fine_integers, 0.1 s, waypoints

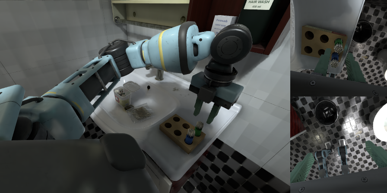R 408 -142 958, 0 0 -100, 0 -100 0, 110. L 490 228 934, 0 0 -100, 16 -99 0, 33. Base. Head 59 36. Camera 192 75 1212, 41 69 -59, 86 -51 0
40809,-14230,95820,31415,-17,4,11000,48979,22831,93360,-31294,-2588,71,3276,0,0,0,10347,6312

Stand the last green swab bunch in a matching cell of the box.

40815,-14240,95822,31422,-17,1,11000,49058,22932,91257,-31313,-2572,63,3276,26,-48,1,10323,6315
